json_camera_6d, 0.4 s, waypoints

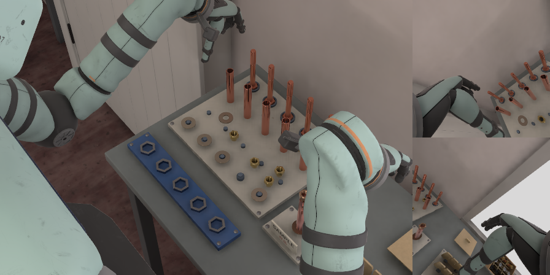R 221 73 867, 4 63 78, 80 -49 36, 81, tips 13 -10 103, 18 89 104, 3 90 105. L 32 -172 1159, 4 63 78, -68 59 -44, 61, tips 13 11 103, 13 -89 104, 5 -37 62. Base. Camera 998, -4 -63 -78
{"right": {"position": [0.221, 0.073, 0.867], "rotation": [-0.604, -0.602, 0.522, 0.796, -0.491, 0.355], "gripper": 0.081, "thumb": [0.013, -0.010, 0.103], "index": [0.018, 0.089, 0.104], "middle": [0.003, 0.090, 0.105]}, "left": {"position": [0.032, -0.172, 1.159], "rotation": [0.733, 0.509, -0.451, -0.679, 0.590, -0.437], "gripper": 0.061, "thumb": [0.013, 0.011, 0.103], "index": [0.013, -0.089, 0.104], "middle": [0.005, -0.037, 0.062]}, "base": [0.000, 0.000, 0.000]}

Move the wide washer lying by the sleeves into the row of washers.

{"right": {"position": [0.221, 0.073, 0.867], "rotation": [-0.604, -0.602, 0.522, 0.796, -0.491, 0.354], "gripper": 0.081, "thumb": [0.013, -0.010, 0.103], "index": [0.018, 0.089, 0.104], "middle": [0.003, 0.090, 0.105]}, "left": {"position": [0.033, -0.164, 1.168], "rotation": [0.733, 0.509, -0.451, -0.679, 0.590, -0.437], "gripper": 0.057, "thumb": [0.013, 0.006, 0.104], "index": [0.013, -0.084, 0.105], "middle": [0.005, -0.037, 0.063]}, "base": [0.000, 0.000, 0.000]}
